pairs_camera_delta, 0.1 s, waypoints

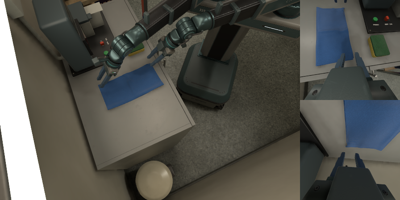R -234 -86 859, -53 51 68, 40 86 -33, 32. L 6 -196 893, -57 37 73, -35 -92 19, 32. Camera 826, -2 -35 -94

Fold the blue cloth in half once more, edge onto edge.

R: position x=+23 y=-11 z=+2 rotation rx=+2.0 ry=+2.3 rz=+9.2 | L: position x=+7 y=+10 z=-5 rotation rx=-3.3 ry=+2.6 rz=+7.1
